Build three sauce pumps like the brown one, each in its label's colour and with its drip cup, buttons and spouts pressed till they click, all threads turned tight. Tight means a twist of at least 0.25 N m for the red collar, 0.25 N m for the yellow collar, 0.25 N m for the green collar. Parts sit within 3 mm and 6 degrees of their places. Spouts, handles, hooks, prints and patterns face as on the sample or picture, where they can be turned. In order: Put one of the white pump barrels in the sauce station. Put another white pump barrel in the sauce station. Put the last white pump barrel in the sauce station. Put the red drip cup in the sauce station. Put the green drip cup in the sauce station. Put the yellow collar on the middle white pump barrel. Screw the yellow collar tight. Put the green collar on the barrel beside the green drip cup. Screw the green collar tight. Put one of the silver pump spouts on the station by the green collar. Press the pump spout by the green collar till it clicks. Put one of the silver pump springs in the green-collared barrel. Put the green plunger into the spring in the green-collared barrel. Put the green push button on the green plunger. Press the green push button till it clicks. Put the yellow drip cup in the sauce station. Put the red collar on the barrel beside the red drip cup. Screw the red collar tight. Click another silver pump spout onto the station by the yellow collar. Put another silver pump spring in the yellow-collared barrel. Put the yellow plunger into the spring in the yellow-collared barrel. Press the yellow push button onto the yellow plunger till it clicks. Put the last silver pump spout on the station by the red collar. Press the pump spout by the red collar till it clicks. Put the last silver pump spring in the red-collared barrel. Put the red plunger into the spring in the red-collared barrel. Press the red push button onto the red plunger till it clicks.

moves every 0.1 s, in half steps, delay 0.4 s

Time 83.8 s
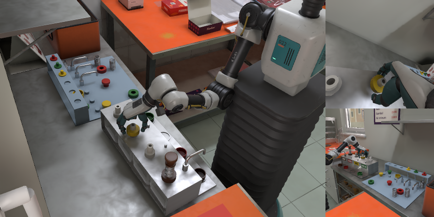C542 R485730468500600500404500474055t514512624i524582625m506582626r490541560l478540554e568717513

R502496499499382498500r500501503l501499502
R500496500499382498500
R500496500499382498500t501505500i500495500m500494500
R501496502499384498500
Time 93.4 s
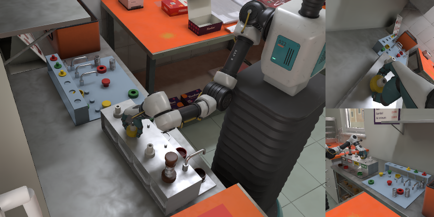C542 R484731468499600499444500583045t514516624i524576625m507576626r490542559l478540553e563704492

R502498499501384502500r500497504l501497503
R500496500501384502500i500501500m500501500r500499506l501498504
R502496499500386500500l500500502
R502496499500386500500r500501503l500500502
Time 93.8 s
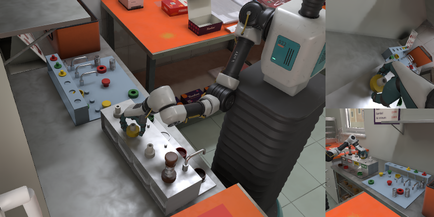C542 R485731468501600500404501528052t515513624i524580625m507580626r490542558l478541552e571714502

R502498501500388500500r500500502
R502496501500386500500r500500502l501500502
R502496499499384498500
R502496499499382498500l500500502
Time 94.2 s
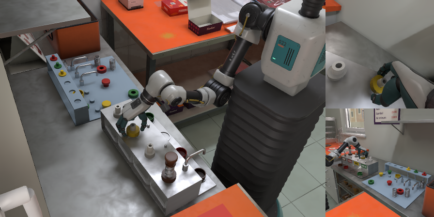C542 R485731468500600501413500450056t515511624i524582625m507583626r490540564l478540556e565717519

R502496501499384498500t500503500i500498500m500497500
R501496502499382498500t500505500i500495500m500495500
R500494500499384498500t500505500i500495500m500495500
R502492499499414498500t500505500i500495500m500496500
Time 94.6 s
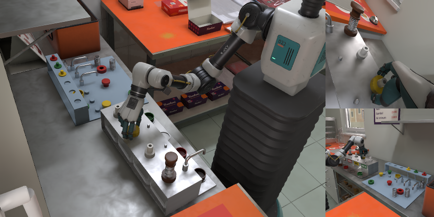C542 R485731468499600501476501403056t515511624i524582625m507582626r490540566l479540558e549710530

R504494499499458498500t500503500i500498500m500498499l501500500
R504496501t500508499i499497499m500497499r500500498l501500498
Rt500513498i499496499m500495498r500500497
Rt500514498i499495499m500495499r500500497l501500497
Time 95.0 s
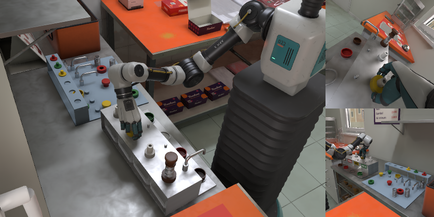C542 R485731468500600500554500416047t515515624i524578626m507577626r490540566l478539559e537698520

R504496499500514500500t500515498i500494500m500493499r500500497
R504496499501556502500r500500497l501500498
R504498499501596502500r500500497l500500498
R504498499500614500500t501512498i499496499m499495499r500500497l500500498
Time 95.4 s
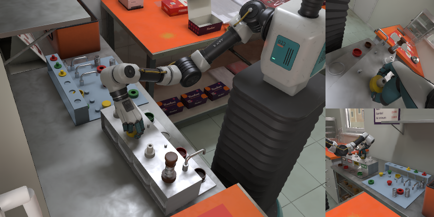C542 R485731468500600500562500421043t516517624i523575625m507575625r490540564l479539558e537697519

R502498499500618500500t501509499i499498499m499496499l500500498
R502498499500618500500t502507499i500499499m500497499r500501498l500501498
R504498499500618500500t502505500i500499500m500498500
R504498499500616500500t502506499i500498500m500497499r500502500l500501500
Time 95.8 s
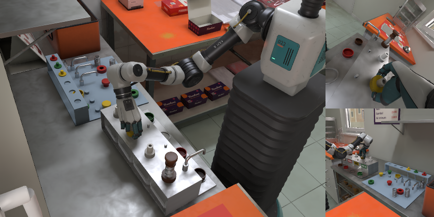C542 R485731468500600500522500402043t514517624i524574626m507575625r490540560l479539555e544707529

R504498499501616502500t503510499i499496500m500495499r499502499l500501500
R504498499502614501500m500494499l500501499
R504498499502612499500t503511499i499495500r500501498
R504498499502614499500t502510499
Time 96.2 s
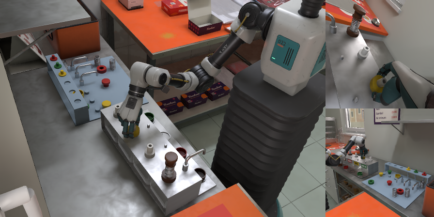C542 R485731468501600499443500418044t514516624i524575625m506576625r490541558l479540553e560716525

R504498499504616499500t502508499i500496499m500495499l500500499
R504498499504620499500t502505499i500497499m500496499
R504498499504618499500t501504499i500498499r500500501l500500501
R504498499502618499500t501503500m500497499r500499502l501499502
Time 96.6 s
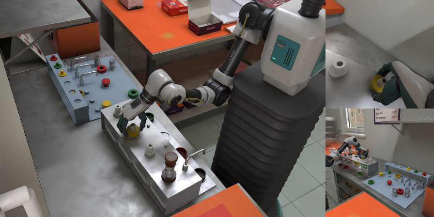C542 R485731468500600498402500483043t515518624i523575626m506576625r490543557l478541552e571716508

R504496499502604499500t501504500m500496499
R504496499502528499500t500501500i500499500m500499500r500500499l500500499
R504496499502444499500t500499500i500501500m500501500
R506498500502394499500t500497500i500503500m500503500
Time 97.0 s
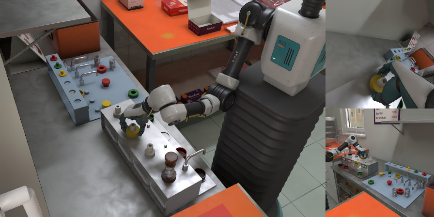C542 R485731468500600499420500561044t516517624i524576625m506576625r490543557l478541552e567707494

R506496500500382500500t500495500i500505500m500505500
R502496501500382500500t499495500i500505500m500505500r500500503l501498502
R500496500501384502500m500503500r500499504l501498505
R500496500501386502500i500501500m500501500l500500504
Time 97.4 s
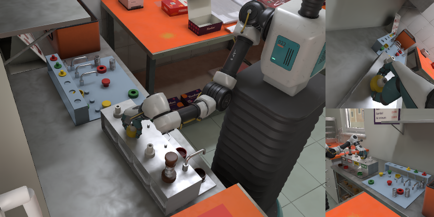C542 R485732468500600500422500563046t516516624i524577625m506578625r490542557l478541551e569710496

R502496499500386500500r500497504l500500503
R504496499500386500500r500498504
R504498501500386500500l500500502
R502496501499388498500
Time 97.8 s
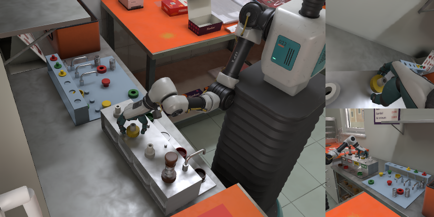C542 R485732468500600500401500486056t515511625i524583625m506583625r490542560l479539555e570717511

R502496499499384498500r500501502l500500502
R502496499499382498500
R502496501499382498500t500503500i500496500m500496500
R501496502499382498500t500505500i500495500m500495500l501500501
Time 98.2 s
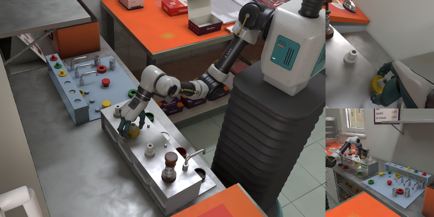C542 R485732468499600500449500414057t515511625i524582625m506583625r490539564l478540558e557715528

R500494500499388498500i500495500m500495500
R502494499499456498500t500504500i500496500m500496500
R504494499500544500500t500501500i500499500m500499500
R505498505500600500500t500505499i500499500m500498499r500500499l500500499
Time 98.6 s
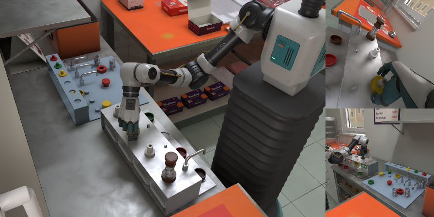C542 R485732468499600500519500402053t515512625i524580625m506581625r490540566l478539559e542704526

R505496503500618500500t501511499i499497500m500496499r500500497l500500497
R504496499500620500500t501515498i499494500m500495499
R503498497500620500500t501511498i499494499m500493498r500500497l501500497
R501498498501618502500t502513498i500491499m500490498r499500497
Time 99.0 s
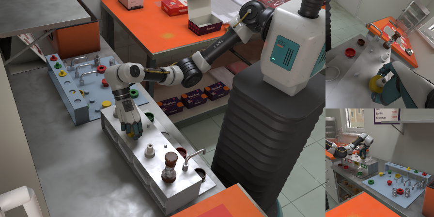C542 R485732467500600500530500405047t514514625i524576625m506577625r491540566l479539560e543705528

R501498498501616502500t502512498i500492499l500500498
R502496499501614502500i499493499m499492498r500500497l500500498
R502498501502612499500t502510499i499495499m499494499l500500498
R504498501502614499500t502507499i499497499m499496499r500501497l500501498
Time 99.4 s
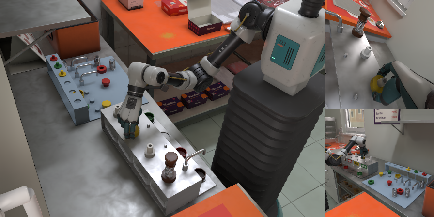C542 R485732468501600500450500413043t514518624i523575625m507576625r491540562l479539556e559716527

R504498501502616501500t501506500
R504498499502618501500t501505500i500497500r500502499l500501499
R504496499504620499500t501509499i500495500m500493499
R504496499502620499500t501510498i499493499r500501499l500501499
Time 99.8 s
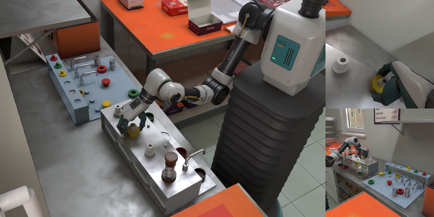C542 R485732468501600499403501475043t515517624i524575625m506576625r490540559l479540553e571717510

R504498499502618499500t500509499i499494499
R504496499502564499500t500504500i500497500m500497500
R506496498502476499500t500499500i500501500m500501500r500500501l500499501
R506496500500412500500t501497500i500503500m500502500
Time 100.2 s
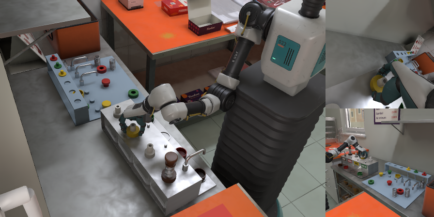C542 R485732468500600499416501554043t515518624i524575626m506576625r490542558l478541552e568709495

R507496502500388500500t500495500i500505500m500504500
R502496501500386500500t500494500i500506500m500505500r500500502l500500502
R502498499501386502500t500502500i500501500m500501500r500499504l501499505
R500498500501386502500t501505500i500497500m500497500r500498507l501499506
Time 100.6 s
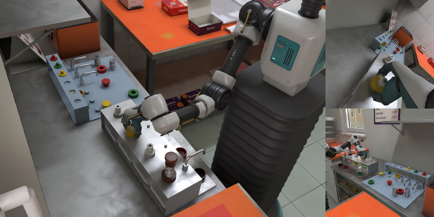C542 R485732468500600500429500570045t515517624i524577626m506578626r490542557l478541552e568708495

R502496499501388502500t501511499i499494499m500494499r500499504l501499503
R502494499500442500500t500503500i500495500m500495500r500499504l500500502
R502496501500528500500t499504500i500499500m500498500r500500501l500500501
R502496499500590500500t499510499i500497500m500497499r499501498l500500499
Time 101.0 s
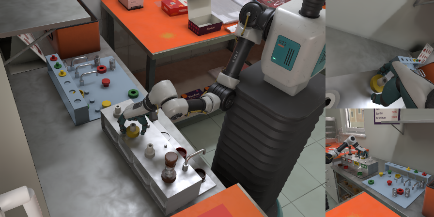C542 R485732468500600500400500498052t515514624i524581626m506581626r490541561l478540556e571717508

R503496497500610500500t500515497i499495499m500495498r500500497l501500497
R503496497502614499500t502514497r500500497
R502496499502616499500t503514498i499492499m500491498r500500497l501501498
R502496499500616500500t503512498r500500497l500500498
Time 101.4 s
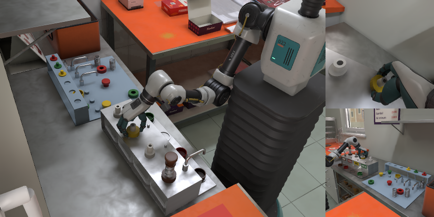C542 R485732468500600500402500480045t515517625i524577625m506577626r490540565l479539559e571716508

R502496499500616500500r500500497l500500498
R502494499502588499500t503512498i499494499m500493499r500500497l500500498
R502494501502546499500t503510498i499495499m500494499l500501498
R504494501t503509499m500495499r500501498l500501498
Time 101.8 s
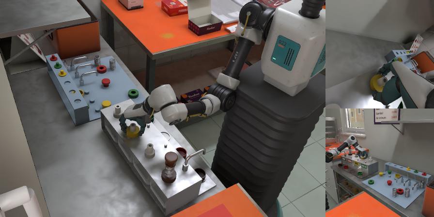C542 R485732468500600500417501555043t515519624i524577625m506577625r490540561l479540556e568708495

Rt502508499
Rt502509499m500494499l500501499
R502494499500490500500t501507499i500496500m500496499
R502496499500450500500t500502500i500499500m500499500
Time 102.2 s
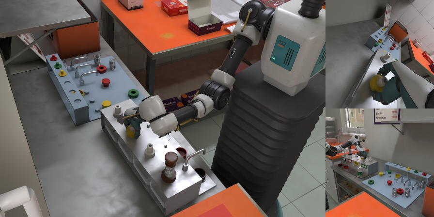C542 R485732468500600500453500588043t516519624i524577625m506577625r490540558l479540553e561702490

R504496499500410500500t500499500i500501500m500502500l500499501
R504496501501388502500t499497500i500504500m500504500
R502496501501384502500t498503500i500498500m500498500r500499509l501498508
R502498501501384502500t499510499i500494500m500494499r500499507l501499506
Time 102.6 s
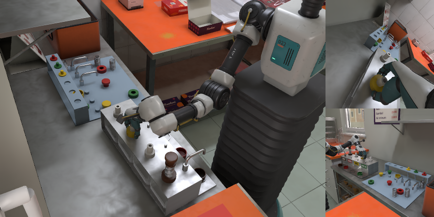C542 R485732468500600500448500586043t517518624i524577625m506577625r491541557l478541552e563704492

R502496499500394500500t500515497i499491499m500491498r499501502l501500501
R502496499500434500500t500515497m500492498r500500497
R502496499500474500500t499513497m500493498r500500497
Rt499512498i500495499m500495499r500500497l500500498
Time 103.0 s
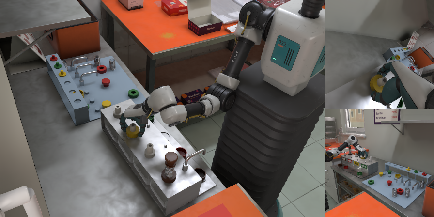C542 R485732468500600500403500525045t516518625i524578625m506578625r491540562l479539557e572714503

Rt498511498i500496499l500500498
Rt499510498m500496499r500501497l500501498
R502498499500528500500i500497500l500501498
R502498501500572500500t499509499l500501498
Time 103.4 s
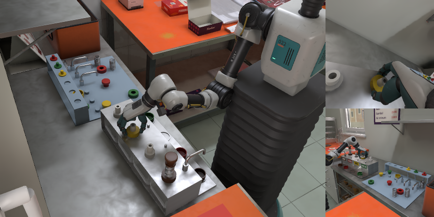C542 R485732468500600500401500486042t517519624i523576625m506577625r490540561l479540555e571717509

R502496499500604500500t500511498i499496500m500495499r499501498
R502498499502616499500t500512498l500501499
R502498499502616499500t500511498r499501499
R502496501500616500500t501510498r500501499
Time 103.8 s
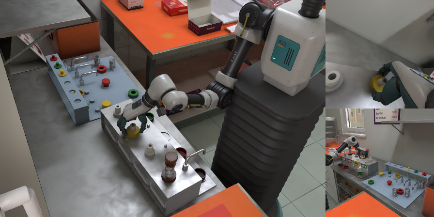C542 R485732468500600500400500499043t516518624i524576625m506577625r490541558l478541552e572715504

R505496503501586502500
R505496503501544502500t501509499m500495499r500501500
R504496501500512500500i499496499
Rt500510499
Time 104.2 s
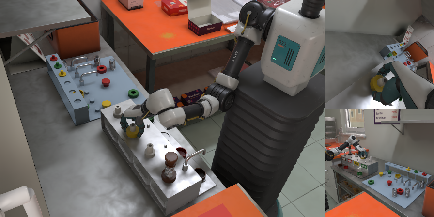C542 R485732467500600500430500571042t515519624i524576625m506578625r490542556l478542551e564705492

R504496501
R504496501500488500500t500507499i500497500m500496499
R504496501500450500500t500502500i500499500m500499500
R504496501500408500500t499499500i500501500m500501500
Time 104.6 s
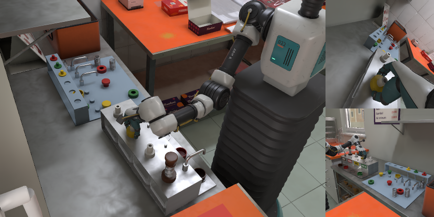C542 R485732468500600500454500589043t516519624i524576625m506577625r490543556l478542551e561701490

R504496501498386501500t499496500i500503500m500504500
R502498501500382500500t497500500i500498500m500497500r500497510l501497508
R500496500501384502500t498506499i499496500
R501496498499394502500t500512498i499493499m500494499r500499505l501499504
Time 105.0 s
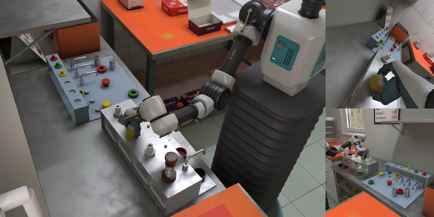C542 R485732468500600500436500577044t517518625i524577625m506578625r490543556l478542551e566707494

R503496497499434502500t501517497i499493499m500493498r500500497l500501498
R504494499499474502500r500500497l501500497
R501494498r500500497l501500498
R501496498500500500500r500500497l501501498
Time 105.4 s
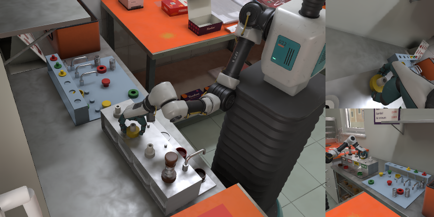C542 R485732468500600500400500506044t515517624i524577625m506577626r490540565l479539558e572716506

Rt500514497l500500498
Rt500513498m500495499r500501497l500500498
R502496499500528500500t501512498i500495499l500500498
R502496499500572500500r500501498l500501498
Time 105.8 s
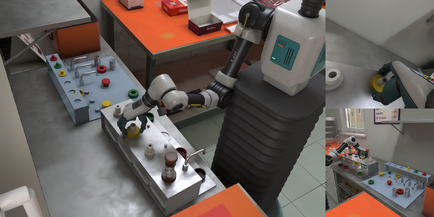C542 R485732468500600500401500486043t515518624i523576625m506577625r490540561l479540555e572717509

R501496498500606500500t501511499r500501498
R501496498500614500500i499496500m500495499l500501499
R502496499500616500500r500501499l500501499
R502496499502616499500t503510499m500495499r499502499
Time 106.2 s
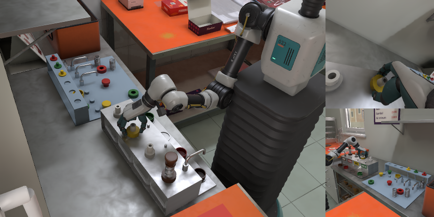C542 R485732468500600500400500499043t515518624i524576625m506577625r490541558l479540552e572715504

R502494501502588499500t503507499i500497500m499496499
R505494503502544501500t504505499m499497499r500500501l501500501
Rt504503499i499499499r500499503l501499502
R504496501500498500500r500499503l501499503
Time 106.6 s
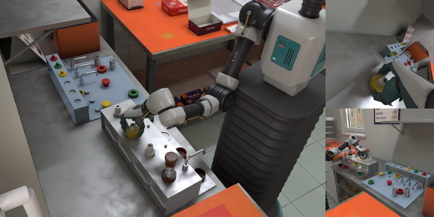C542 R485732467500600499437501578043t513519624i524577625m507578626r490543556l478542551e564705492

Rt503504500i499498500m500498500r500499503
Rl500499502
hold
hold
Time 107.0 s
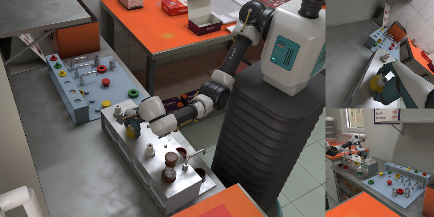C542 R485732468500600501453499588044t515518624i524578625m506577625r490542558l479541552e562702490

R502496499498500501500t501503500i500498500m500499500
R502498499498494501500t500501500i500499500
R502498499498468501500t500499500i500501500m500501500
R501498498500438500500t500497500i500504500m500504500
R504498499500422500500t500495500i500506500m500505500
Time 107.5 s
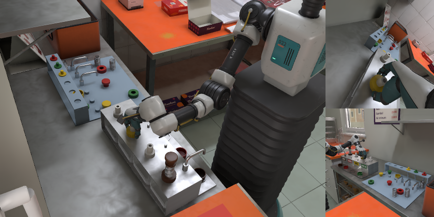C542 R485732468500600500452500588044t515518625i524578626m506577625r490541560l478540555e561702490

R504496501500416500500t500495500i500504500
R502496501500418500500i500501500m500501500r500500502l500500502
R502496501501422502500l501499502
R502496499501450502500r500500502l501499503
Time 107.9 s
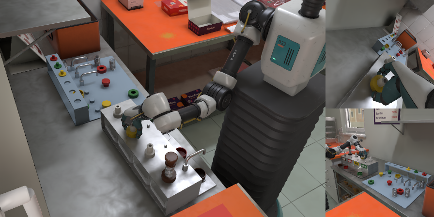C542 R485732467501600499424501565051t515515625i524582626m506581625r490541560l478540555e567708495

Rr500500502
Rr500500502l500500502
R504498499t500506500i500494500m501494500r500499503l500500502
Rt500511500i500488500m501488500
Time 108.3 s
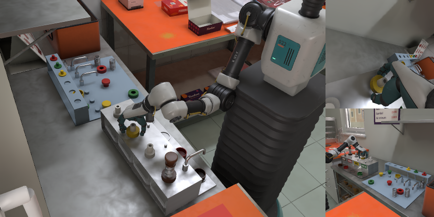C542 R485732468500600500402500520055t515512625i524583626m506582625r490541562l479539557e572714502

R504498501500500500500t500511500i500488500m500488500
Rt500507499i499497499m500497499
Rt502525493i498491497m499489495r500500498l501501498
Rt504541485i498483495m499481492r500500497
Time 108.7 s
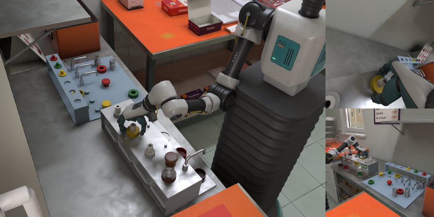C542 R485732467500600500402500519045t515516625i524577626m507577626r490540566l479539559e572714502

Rt504543483i498479495m499478492r500500497l501500497
Rt504544482i498476494m499475491r500500497l500500497
Rr500500497
Rt502537487i498479495m500478493r500500497l500500498
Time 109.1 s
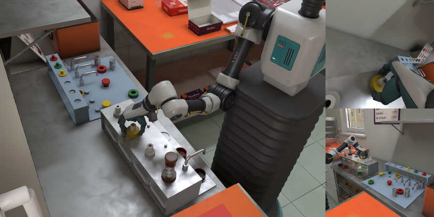C542 R485732467500600500402500519041t516520624i524575625m506576625r490540564l479539558e572714502

R502496501500504500500t502536487i497481495m500479493r500500497l501501498
R502496501500520500500t501532489i497483496m500482494l501501498
R502496501500538500500t502536487i497481495m500480493r500501497l500501498
R502496501500550500500t504541484i498479494m499477492l500500498
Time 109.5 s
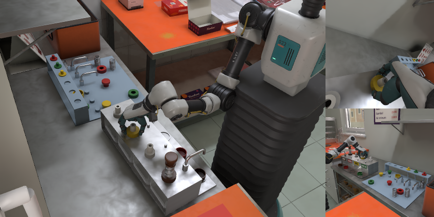C542 R485732467500600500402500519040t516520624i525574625m506576625r490540560l479539555e572714502

R505496503500552500500t507545482i497478494m498475491l500501498
R505494503502554499500t510545482m498475491r499501499l500501499
R505496505502552499500
R508494506502536499500t515543483i496481495r500502499
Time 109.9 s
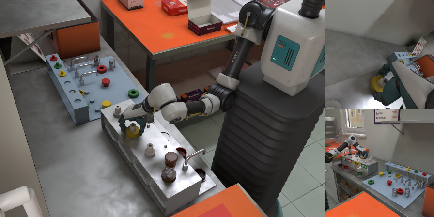C542 R484732467500600499408501539040t511519624i525573625m507576625r490541557l479540552e570712499

Rt517541485i497483495m498476491
Rt519538487i497485496m497479493
Rt520536488i496486496
Rt520534489i496487496
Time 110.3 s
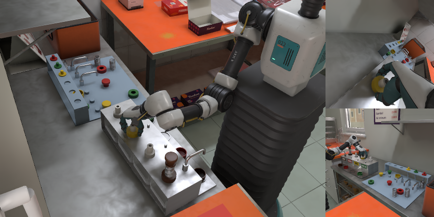C542 R484732467500600499424500565039t505520623i525571625m508576625r490542556l478541551e567708494

R508494506500500500500t509518497i498493499m499489497
R508494506500486500500t496500500i500499500m501500500
R508492506500482500500t496498499i500502500m501502500
Rt496497499i500503500m500504500
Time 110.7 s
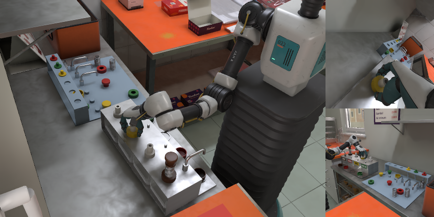C542 R484732467500600499424500565039t510520624i526572625m508577625r490543556l478541551e567708494

Rt500490499i499509500m500509500r500499502l500499501
Rt505488500i498512499m499510499r500497503l501497503
Rt506493501i498510500m498503500r500498506l500498505
Rt505499501i498503500r500499504l500499503
